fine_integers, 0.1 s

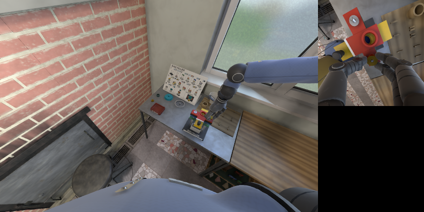R 586 -356 1016, 0 0 -100, 52 -86 0, 18, tips 0 -20 176, 15 21 178, -15 20 178. Base. Head 2 50. Camera 133 -6 1671, 64 3 -77, 4 -100 -1
58625,-35615,101573,30235,8411,53,1838,0,-2047,17604,1517,2061,17799,-1517,2022,17779,0,0,0,357,8729

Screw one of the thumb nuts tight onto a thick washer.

58722,-35534,101623,31336,1805,28,381,0,-665,17101,1517,877,17405,-1517,1014,17461,-1,3,0,359,8729
